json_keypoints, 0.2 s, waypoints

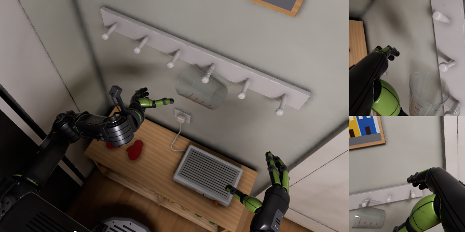R 379 -311 855, 61 60 -51, 79 -44 43, 96, tips 15 -12 123, 21 106 124, 4 106 125, -13 107 122, -28 104 102. L 552 12 691, 83 -51 -20, -29 -72 64, 96, tips 15 36 107, 21 -130 107, 4 -130 108, -13 -131 104, -30 -124 85. Camera 124 -223 1526, 41 17 -90, 45 -89 3
{"right": {"points": [305.8, -383.2, 915.9, 333.4, -285.5, 829.6, 425.1, -336.0, 879.6], "thumb": [14.9, -12.0, 123.1], "index": [21.1, 105.6, 124.2], "middle": [3.9, 106.3, 125.3], "ring": [-12.5, 106.7, 121.6], "little": [-28.1, 104.4, 102.2]}, "left": {"points": [452.1, 73.5, 714.8, 535.5, -29.7, 727.6, 568.8, 53.2, 653.7], "thumb": [15.1, 36.2, 106.6], "index": [21.0, -130.0, 107.1], "middle": [3.9, -130.5, 108.1], "ring": [-12.7, -130.7, 104.5], "little": [-30.4, -123.6, 85.2]}}

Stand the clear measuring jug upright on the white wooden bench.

{"right": {"points": [304.8, -383.0, 916.3, 332.6, -285.4, 829.9, 424.1, -335.9, 880.2]}, "left": {"points": [447.7, 45.6, 668.4, 538.0, -48.4, 696.1, 568.0, 27.7, 613.9], "thumb": [14.9, 35.5, 106.4], "ring": [-12.6, -130.5, 104.6], "little": [-31.0, -125.2, 83.0]}}
